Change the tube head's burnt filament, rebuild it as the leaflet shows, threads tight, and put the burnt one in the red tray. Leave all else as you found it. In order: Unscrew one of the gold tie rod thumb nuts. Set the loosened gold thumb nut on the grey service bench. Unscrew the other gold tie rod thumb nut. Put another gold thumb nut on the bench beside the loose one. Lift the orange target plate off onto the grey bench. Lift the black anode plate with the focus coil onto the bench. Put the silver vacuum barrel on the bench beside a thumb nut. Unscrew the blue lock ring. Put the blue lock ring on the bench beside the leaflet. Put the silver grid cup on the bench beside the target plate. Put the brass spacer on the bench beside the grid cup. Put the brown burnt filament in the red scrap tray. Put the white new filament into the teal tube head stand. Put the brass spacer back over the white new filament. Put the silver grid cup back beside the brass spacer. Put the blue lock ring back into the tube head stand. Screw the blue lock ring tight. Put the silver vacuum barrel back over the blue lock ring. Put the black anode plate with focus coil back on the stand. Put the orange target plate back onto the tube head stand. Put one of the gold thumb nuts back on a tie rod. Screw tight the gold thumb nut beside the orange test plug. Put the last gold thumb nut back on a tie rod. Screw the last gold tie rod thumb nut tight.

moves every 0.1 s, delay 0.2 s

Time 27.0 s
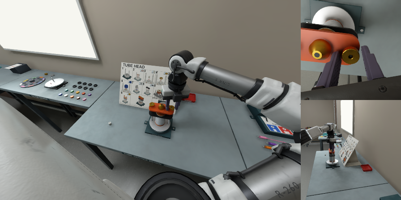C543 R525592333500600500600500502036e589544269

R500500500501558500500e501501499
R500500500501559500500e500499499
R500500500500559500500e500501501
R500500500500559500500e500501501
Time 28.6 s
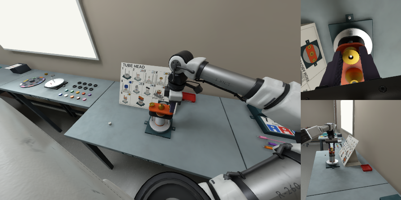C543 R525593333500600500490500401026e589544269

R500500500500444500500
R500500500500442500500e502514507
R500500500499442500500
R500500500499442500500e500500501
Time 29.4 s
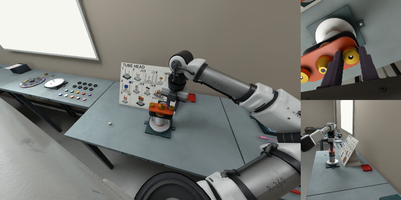C543 R525593333500600500594500465026e591553273

R500500500500441500500e499498500
R500500500500441500500e500500500
R500500500500442500500e500500500
R500500500500442500500e500503502
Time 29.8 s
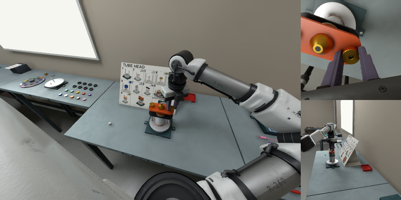C543 R525592333500600500585500552026e591553273

R500500500500441500500e499497499
R500500500500441500500e499498500
R500500500500441500500e499497499
R500500500499442499500e501503502
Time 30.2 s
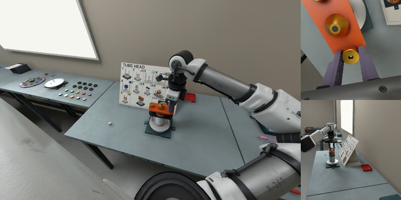C543 R525592333500600500532500595026e591553273

R500500500499442499500e500500501
R500500500500441500500e499497499
R500500500499441500500e500499500
R500500500499441500500e500500501
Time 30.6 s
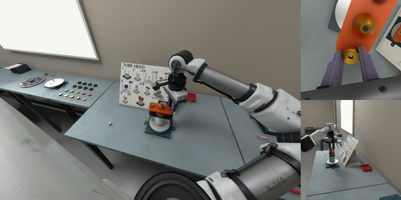C543 R525592333500600500445500584026e591552273

R500500500499442500500e500502502
R500500500500442500500e499497499
R500500500500442500500e500504502
R500500500500445500500
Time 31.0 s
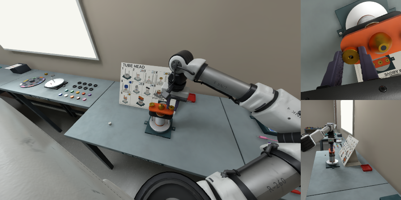C543 R525592333500600500402500518026e591553273

R500500500500463500500
hold
hold
hold
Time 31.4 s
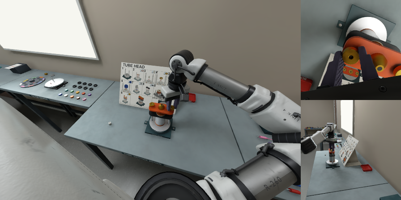C543 R525592333500600500409500458026e591557275

R500500500500502500510
R500500500500507500509
R500500500500525500500
R500500500500545500500
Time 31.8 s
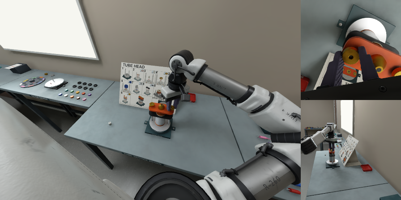C543 R525592333500600500408500460026e591556275

R500500500500557500500e495471487
R500500500500559500500
R500500500500559500500e495479491
R500500500500558500500e497489495
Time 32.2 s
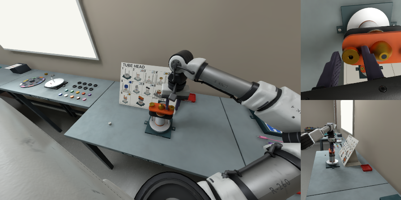C543 R525592333500600500404500528035e590547270

R501500500500559500500e500500499
R500500500501559500500e500500499
R500500500501559500500e500501500
R500499500500558500500e500501501
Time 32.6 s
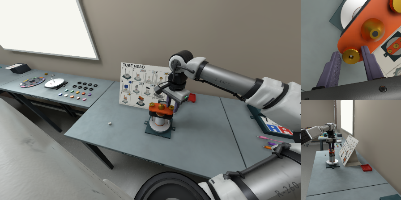C543 R525592333500600500454500589035e589545269

R500500500500559500500e500499500
R500500500500559500500e500502501
R500500500500559499500e500499499
R500500500501559500500e500501500
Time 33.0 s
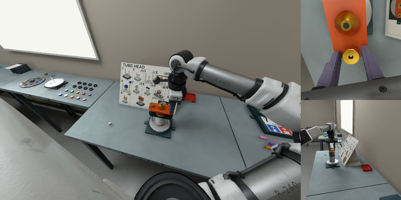C543 R525592333500600500533500595035e589544269

R500500500501559500500e500500500
R500500500500559500500e500499499
R500500500500558500500e500502502
R500500500500559500500e500499500
